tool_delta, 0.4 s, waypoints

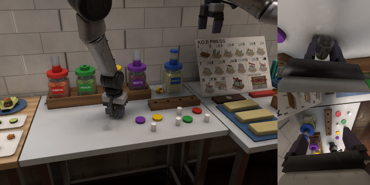R 308 166 984, 0 100 -1, 31 -1 -95, 94. L -94 499 822, 5 99 14, -95 0 30, 35. Base. Camera 515, 0 44 90, 100 0 0

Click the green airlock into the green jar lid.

L499500492500500500490 B500500500
